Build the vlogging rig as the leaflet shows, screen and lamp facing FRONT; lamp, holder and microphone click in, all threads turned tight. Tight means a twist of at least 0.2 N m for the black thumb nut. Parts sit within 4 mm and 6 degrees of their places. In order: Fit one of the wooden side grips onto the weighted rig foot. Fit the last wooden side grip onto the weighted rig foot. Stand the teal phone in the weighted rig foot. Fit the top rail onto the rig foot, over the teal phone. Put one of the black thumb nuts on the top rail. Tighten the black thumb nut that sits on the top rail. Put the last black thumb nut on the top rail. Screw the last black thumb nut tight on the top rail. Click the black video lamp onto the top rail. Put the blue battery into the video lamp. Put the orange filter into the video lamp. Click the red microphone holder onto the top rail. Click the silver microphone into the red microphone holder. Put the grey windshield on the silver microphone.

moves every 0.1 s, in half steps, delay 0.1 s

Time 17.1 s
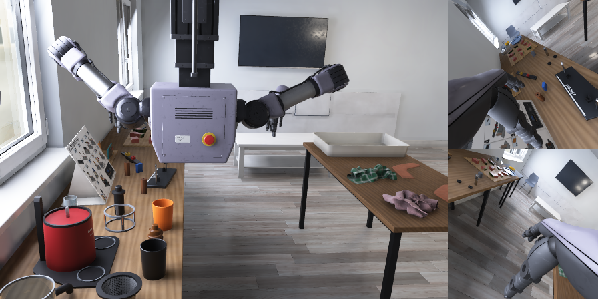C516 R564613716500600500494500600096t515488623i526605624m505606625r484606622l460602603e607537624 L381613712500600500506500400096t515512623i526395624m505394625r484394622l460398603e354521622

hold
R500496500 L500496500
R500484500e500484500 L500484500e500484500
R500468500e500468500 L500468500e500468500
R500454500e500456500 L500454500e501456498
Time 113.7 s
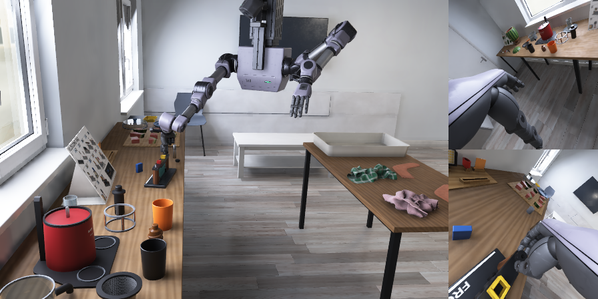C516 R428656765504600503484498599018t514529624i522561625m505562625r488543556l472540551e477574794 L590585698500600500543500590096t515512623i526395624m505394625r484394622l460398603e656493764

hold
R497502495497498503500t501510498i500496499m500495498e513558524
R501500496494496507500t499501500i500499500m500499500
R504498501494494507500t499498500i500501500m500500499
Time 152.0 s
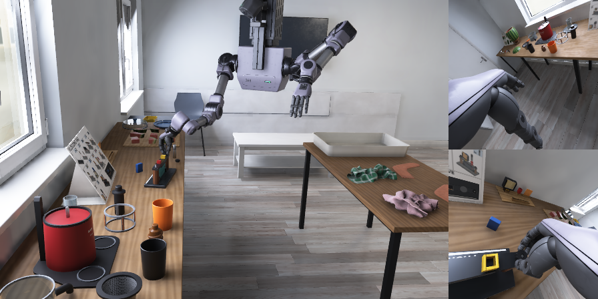C516 R428657764500600500428499569017t514531624i522563625m505563625r488543555l472540551e492608814 L590585698500600500543500590096t515512623i526395624m505394625r484394622l460398603e656493764

R503500503500546500500
R503500503500558498500
R503500503500554498500
R503500503500536498500
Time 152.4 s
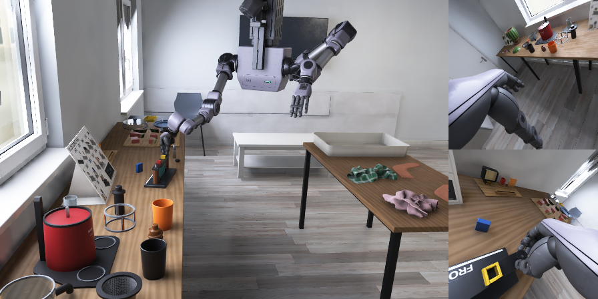C516 R428657764499600500456499590017t513531624i522562625m505563625r488543555l472540551e487599807 L590585698500600500543500590096t515512623i526395624m505394625r484394622l460398603e656493763

hold
hold
Rt510538481m500478488
R506500501500502498500
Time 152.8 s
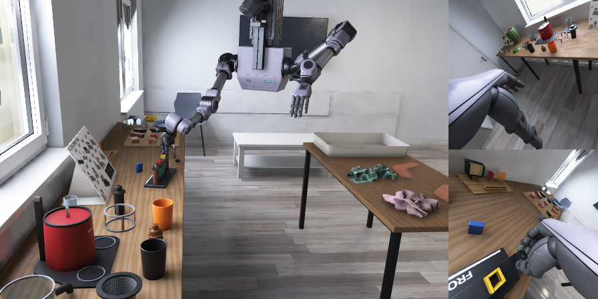C516 R428657764499600500462500592017t512531624i522562625m505563625r488543555l472540551e485597806 L590585698500600500543500590096t515512623i526395624m505394625r484394622l460398603e656493763

R505500503500514498500
R505500503500526498500
R506500501500532498500
R506500501500530498500
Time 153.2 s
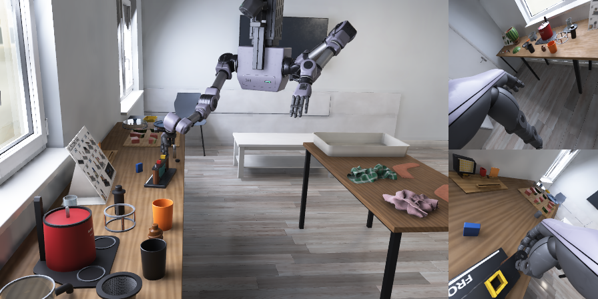C516 R428657764499600500476499597017t512531624i522562625m505563625r488543555l472540551e483592803 L590585698500600500543500590096t515512623i526395624m505394625r484394622l460398603e656493763

R504500501499520498500t511539481m500479489
hold
hold
R502500500500500498500t509531487i499485494m500485493
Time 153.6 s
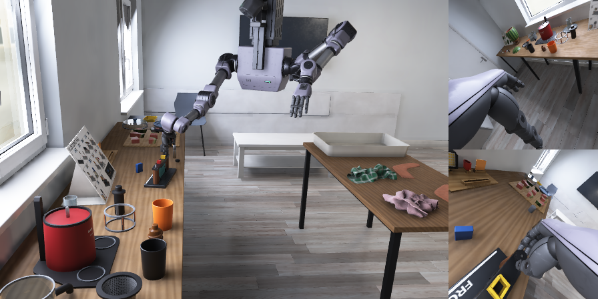C516 R428657764499600500484500599016t512531624i522563625m505562625r488543555l472540551e481589801 L590585698500600500543500590096t515512623i526395624m505394625r484394622l460398603e656493763

R502500500500496498500t503511497i500495498m500495498
R502500500500494498500t500499500i500501500m500501500
R502500500500486500500
R502496499500456500500m500501500
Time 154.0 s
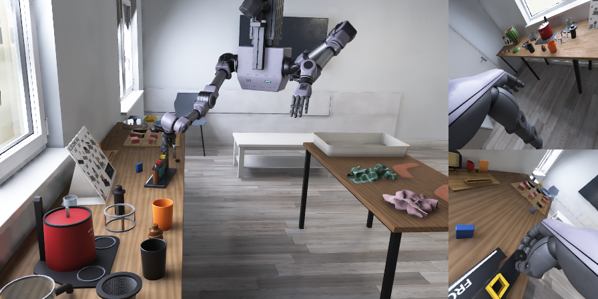C516 R428657765500600500478500597021t512528624i522565625m505564625r488543555l472540551e482591802 L590585698500600500543500590096t515512623i526395624m505394625r484394622l460398603e656493763

R502494499500424500500t500500499i500501500
R502494500500406500500t500497500i500501500m500502500
R500496500500402502500t501492500i500505500m500507500r500499503l500499502
R500498500500400502500t502494500i501506499m500508499r500497506l500499504
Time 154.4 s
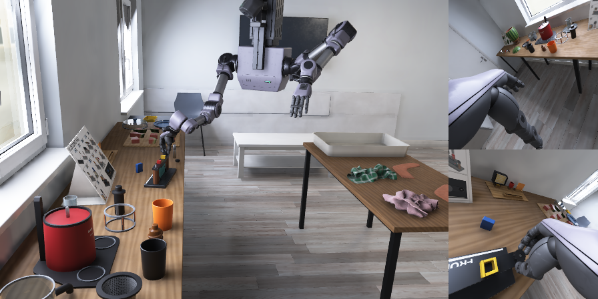C516 R429656765501600500431500573024t512527624i522567626m505565625r488543555l472540551e490605812 L590585698500600500543500590096t515512623i526395624m505394625r484394622l460398603e656493764

R500500500500398500500t502497500i500504500m500505500r500498507l500499505
R500500500500398500500t502501500i500501500m500501500r500498506l500499505
R500502500498400500500i500498500m500498500r500499505l500499504
R500506502498396500500m500498500l500499503
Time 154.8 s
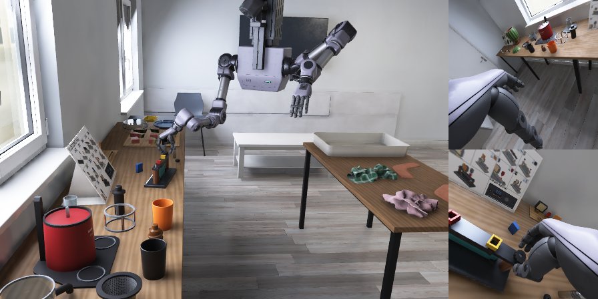C516 R429656765501600501400501498033t515523624i523571625m505571625r489540564l473538557e498620832 L590585698500600500543500590096t515512623i526395624m505394625r484394622l460398603e656493763

R498508500498402501500r500500502l500499502
R498504500498436501500
hold
hold
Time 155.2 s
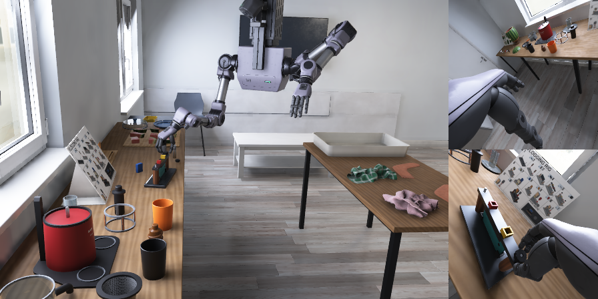C516 R429657765499600500412499453031t515524624i523570625m505570625r489540566l473537559e496624842 L590585698500600500543500590096t515512623i526395624m505394625r484394622l460398603e656493763

R500502500500500500500
hold
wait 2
R500500500500502498500t500504500i500496500m500496500
R500500500500504498500
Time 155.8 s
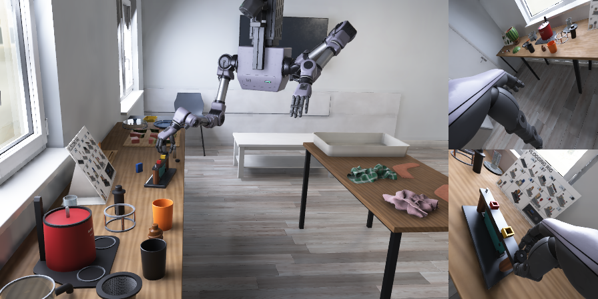C516 R429657765499600500412499453031t515524624i523570625m505570625r489540566l473537559e496624842 L590585698500600500543500590096t515512623i526395624m505394625r484394622l460398603e656493763

R500500500500506500500i500496500m500496500
R500500500500508500500t500503500i500496500m500496500
R500500500500512500500t500503500i500501500m500496500
R500500500500526500500t500503500i500501500m500501500
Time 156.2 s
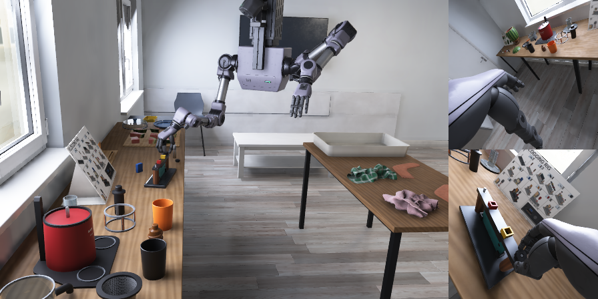C516 R429657765500600500410500456023t515528624i522566625m505566625r489540566l473537559e496623841 L590585698500600500543500590096t515512623i526395624m505394625r484394622l460398603e656493763

R502500499500540500500t501505499i500496499m500498499
R500500498500548500500t502517494i499489497m500492496r500500498l500501498
R498500500500548500500t503528489i499484495m500485494r500500497l500500497
R500500498500546500500t504530488i499484495m500485494
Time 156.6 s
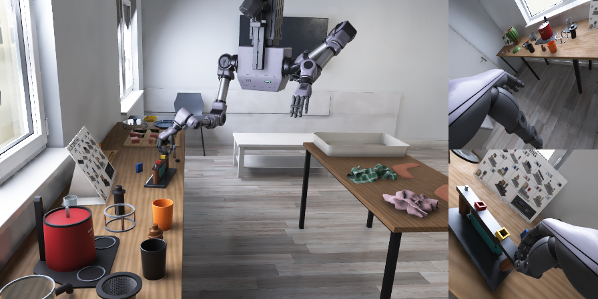C516 R429657765500600500402500481019t514530624i522565625m505564625r489540566l473538559e498622836 L590585698500600500543500590096t515512623i526395624m505394625r484394622l460398603e656493763

R500498500501544502500t506530488m500485494r500500497l500500498
R500498500502528500500t509533485i499483494m500483492r500500497l500500498
R500500502500512500500t511537482i499482493m500481491l500500498
Rt513537482m500480490r500500497l500500498
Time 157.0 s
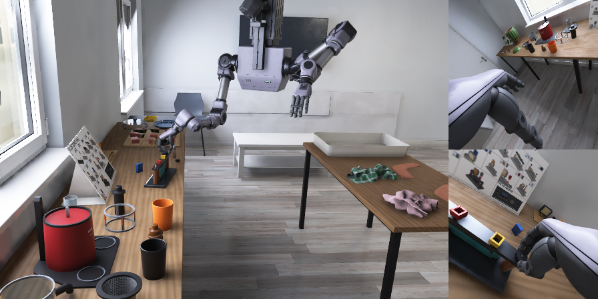C516 R429657764500600500400500509017t509531623i522563625m505564625r489540561l473538555e498619830 L590585698500600500543500590096t515512623i526395624m505394625r484394622l460398603e656493763

Rl500501498
R500498502502504500500t514536482r500501497l500501498
R500500502502518500500
R500500502500534498500
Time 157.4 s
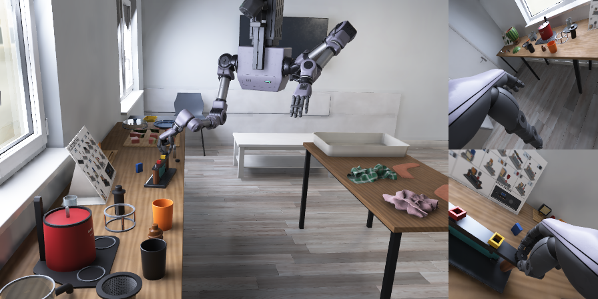C516 R429657764499600500401499512017t509532623i522563625m505564625r488541558l473538553e498619829 L590585698500600500543500590096t515512623i526395624m505394625r484394622l460398603e656493764

R500498502500544498500t513537481m500481491r500501499l500501499
R500498500500542500500
R500500500500528500500
R500500502t513537481r500501499l500501499
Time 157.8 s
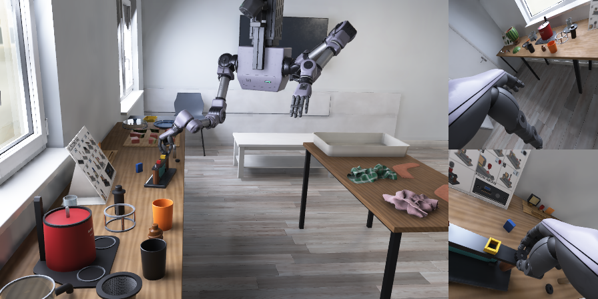C516 R428657764500600500408500538017t511531623i522563625m505564625r488542557l472539552e496615823 L590585698500600500543500590096t515512623i526395624m505394625r484394622l460398603e656493763

hold
hold
R501500504502518500500t506535482m500479490
R501500504502536500500
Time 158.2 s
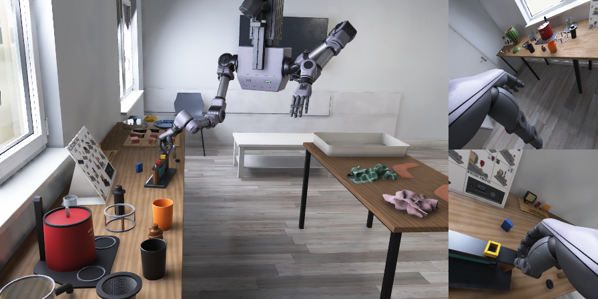C516 R428657764500600500409500541016t517532623i522563625m505564625r488543556l472540551e496614822 L590585698500600500543500590096t515512623i526395624m505394625r484394622l460398603e656493764

R501500504500544498500
R502500507500542498500
R502500507502528499500
hold
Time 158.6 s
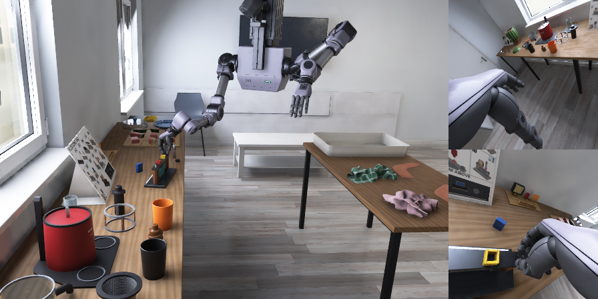C516 R428657764500600500423500564017t514532623i522562624m505565626r488543556l472540551e493609816 L590585698500600500543500590096t515512623i526395624m505394625r484394622l460398603e656493763

hold
R501500502500502500500t508528488i499488496m500483492
R500500500500500500500t503510497i500496499m500494498
R500498500t501500500i500501500m500500501
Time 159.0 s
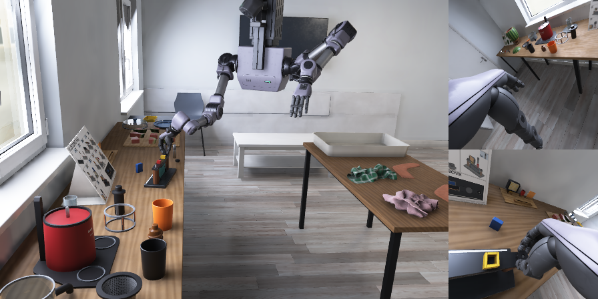C516 R428657764499600500425499566017t513532623i522561624m505566626r488543556l472540551e493609815 L590585698500600500543500590096t515512623i526395624m505394625r484394622l460398603e656493764

R500496500t501500500m500501500
R501478502t501500500i500501500
R502458509500496500500t501500500i500501500m500500499
R507458531500476500500t500498500i500502500m500502500
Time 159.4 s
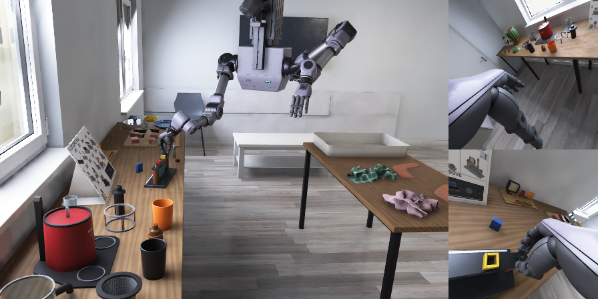C516 R428654764499600500425499566020t513530623i522563625m505567626r488543556l472540551e493609816 L590585698500600500543500590096t515512623i526395624m505394625r484394622l460398603e656493763

R515474557500454498500t501493500i501508500m500506499r500498504l500498504
R520488577500440498500t501490501i501510501m500508500r500497506l500499504
R518496577500438500500m500505500r500497507l500499505
R520512579500436500500m500502500r500499506l500499505
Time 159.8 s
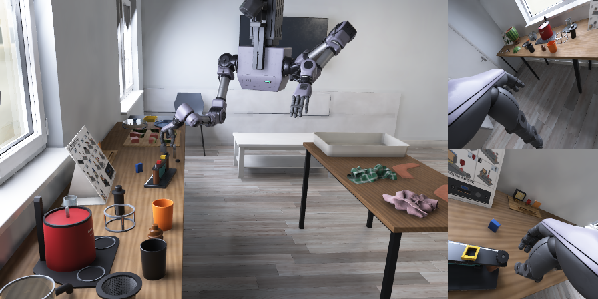C516 R431648776500600500407500537035t514522624i523572625m505574625r489540560l473539554e500622835 L590585698500600500543500590096t515512623i526395624m505394625r484394622l460398603e656493764

R520528579502436500500t501499500i500501500
R520540579502438500500r500501503l500499503
R518546579500438500500t501500500
R518548579498438500500
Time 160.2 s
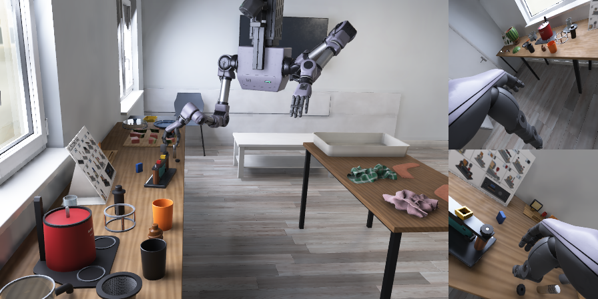C516 R434653790500600501400500498039t515520624i523574626m505574625r489540565l473538559e504628855 L590585698500600500543500590096t515512623i526395624m505394625r484394622l460398603e656493764

R518548577500438500500
R519554566500446500500
R515560555498456500500
R510556535499474498500
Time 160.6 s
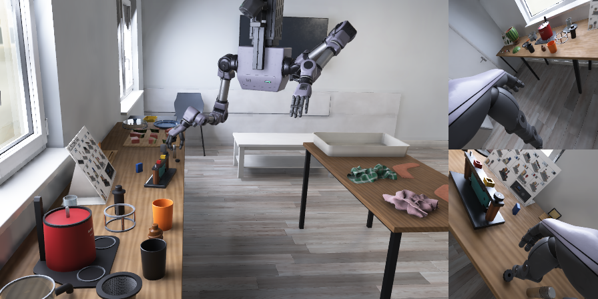C516 R439665807499600501412500452039t515520624i523574626m505574625r489540566l473538559e501625891 L590585698500600500543500590096t515512623i526395624m505394625r484394622l460398603e656493764

R502546515500490498500
R500526500500498500500
hold
hold
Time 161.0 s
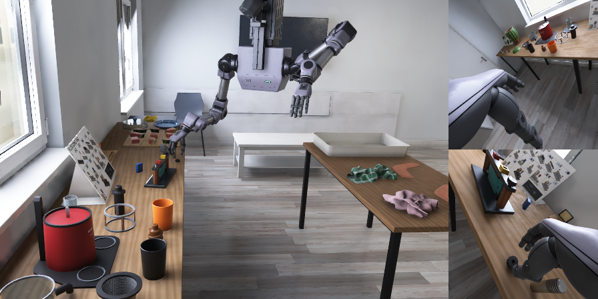C516 R440673810500600500417500445039t515520624i523574626m505574625r489540566l473538559e501624894 L590585698500600500543500590096t515512623i526395624m505394625r484394622l460398603e656493763

hold
hold
hold
R502520500
R504540501498500500500
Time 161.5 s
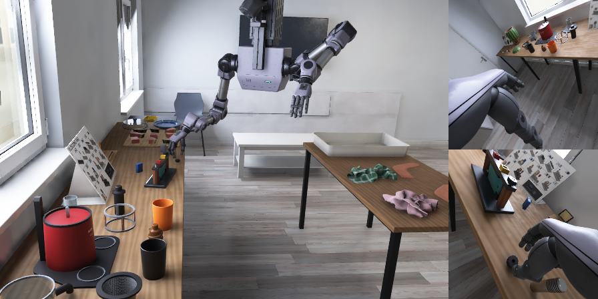C516 R440674810500600500417500445039t515520624i523574626m505574625r489540566l473538559e502624894 L590585698500600500543500590096t515512623i526395624m505394625r484394622l460398603e656493763

R504548501
R500540502
R500522500500500500500
R500508500
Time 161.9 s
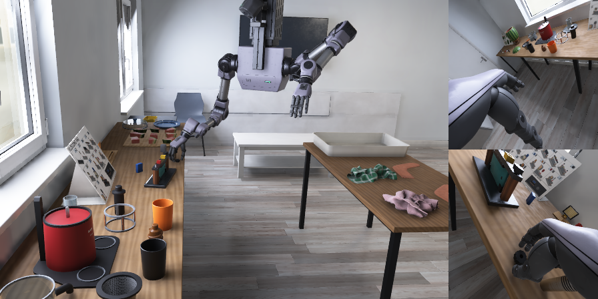C516 R440682810500600500417500445039t515520624i523574626m505574625r489540566l473538559e503624893 L590585698500600500543500590096t515512623i526395624m505394625r484394622l460398603e656493763

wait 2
Rt500502500i500498500m500498500
Rt500505500i499494500m500495500
hold
Rt500505500i499494500m500495500
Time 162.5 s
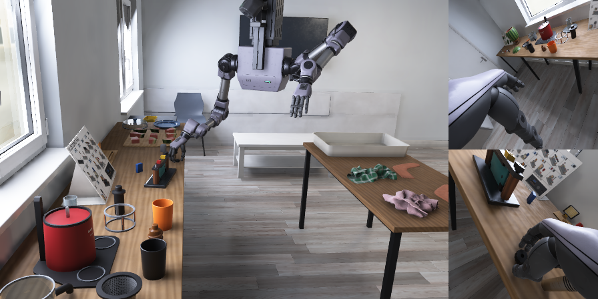C516 R440683810500600500417500445033t515523624i523570626m505571625r489540566l473538559e504624893 L590585698500600500543500590096t515512623i526395624m505394625r484394622l460398603e656493763

Rt500504500i499494500m500495500
Rt500504500i499494500m500495500
Rt500504500i499494500m500495500
Rt500499500i500499500m500495500
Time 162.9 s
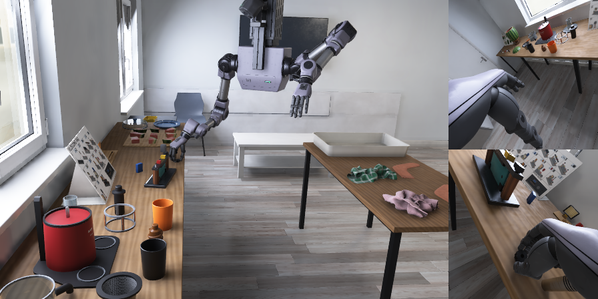C516 R440683810500600500417500445023t515527624i522564626m505566625r489540566l473538559e504624893 L590585698500600500543500590096t515512623i526395624m505394625r484394622l460398603e656493763

Rm500495500
Rt500502500i500497499m500499500
Rt501514497i499492498m500497498r500500499l500500499
Rt502523493i499488496m500493496r500500497l500500497
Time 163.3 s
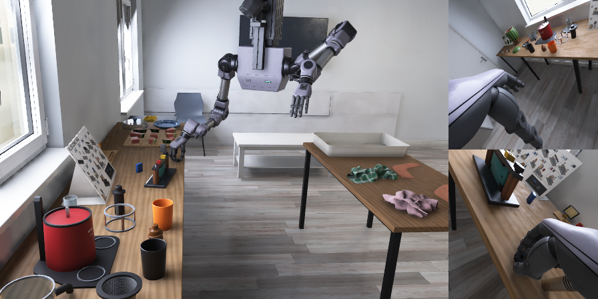C516 R440682810500600500417500445022t515526625i522563626m505562626r489540566l473538559e504624893 L590585698500600500543500590096t515512623i526395624m505394625r484394622l460398603e656493763

R500496500t502520494i499489497
R500478500t502521493i499488496m500492496r500500497
R496456499500496500500i499487496r500500497l500500498
R483440496500478500500t502521493m500491496l500500498
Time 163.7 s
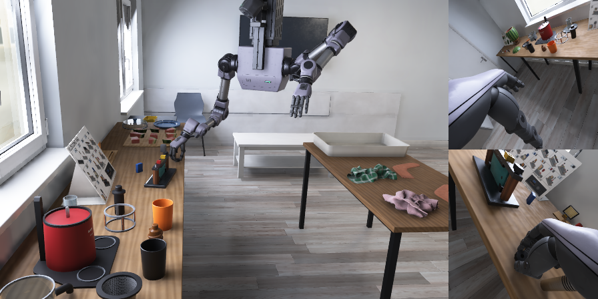C516 R440679810500600499417500445018t515529624i522563626m505562625r489540563l473538556e502624894 L590585698500600500543500590096t515512623i526395624m505394625r484394622l460398603e656493763

R467432490500458500500t503521493i499486495r500500497l500500498
R458430488500444500500t503523492i499485495m500490496r500501497l500501498
R456434487500438500500t504526491i499484494m500489495l500501498
R454434487500436500500t504527490i499483494m500488495r500501497l500501498
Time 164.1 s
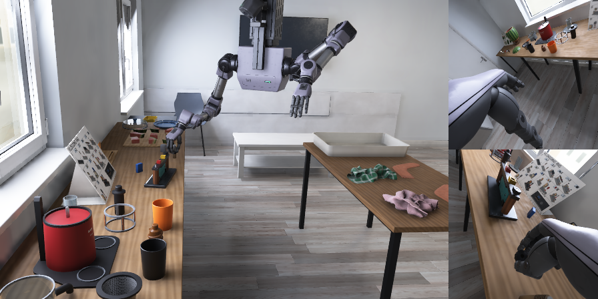C516 R433666808500600500438500422018t514529624i522562626m505562625r488541559l473538554e480614903 L590585698500600500543500590096t515512623i526395624m505394625r484394622l460398603e656493764

R454434485500438498500t504528490l500501498
R454436485500438498500r500501498
R456440487500442500500l500501499
R466452489498454500500
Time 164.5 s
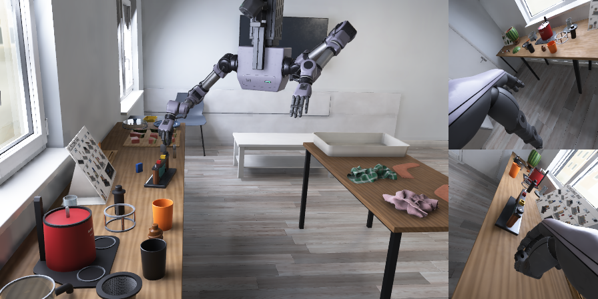C516 R425654806500600500473500404018t514529624i522562626m505561625r488542556l472539552e458598906 L590585698500600500543500590096t515512623i526395624m505394625r484394622l460398603e656493764

R477468492499470498500
R489484495
R494494499500496500500
hold
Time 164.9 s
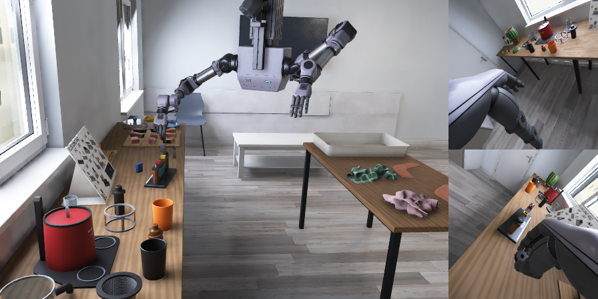C516 R420646804500600500498500400018t514529624i522562626m505561625r488542556l472540551e446585904 L590585698500600500543500590096t515512623i526395624m505394625r484394622l460398603e656493763

hold
B501501501
B508503507
B520508517
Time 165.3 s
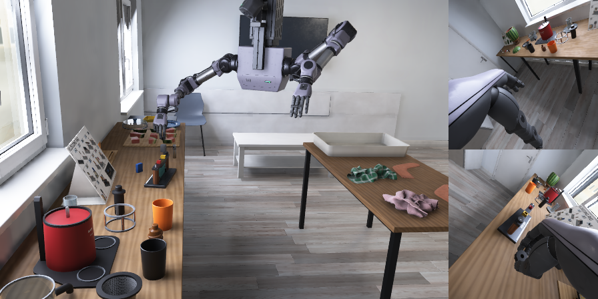C516 R420647802500600500498500400018t514529624i522562626m505561625r488542556l472540551e446585902 L591585698500600500542500591096t515512623i526395624m505394625r484394622l460398603e657493763

B534513530
B546519540
B553522547
B555523549
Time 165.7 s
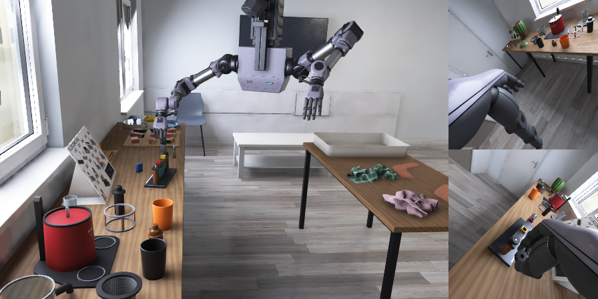C516 R424647773500600500507500400018t514529624i522562626m505561625r488542556l472540551e442585881 L604585684500600500534500594096t515512623i526395624m505394625r484394622l460398603e663493757

Rt505528489m500489495r500501500 B553523547
B549521543
B538516534
B526510524
